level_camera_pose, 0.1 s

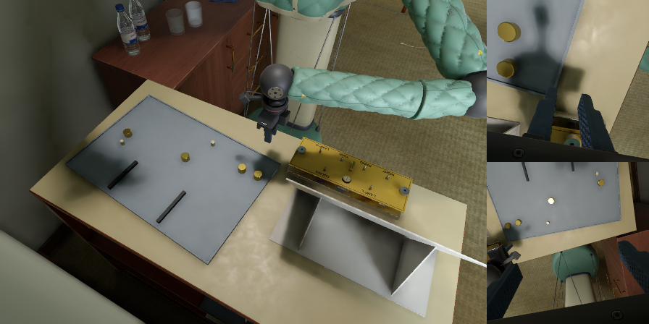R -221 296 663, 0 100 0, -85 0 53, 110. L 88 732 617, 0 100 0, 48 0 88, 25. Camera 1660, 1 82 58, 100 -1 0
R445574416500600500415500553110 L522683404500600500548500588025

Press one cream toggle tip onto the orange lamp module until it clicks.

L512683406500600500533500594025
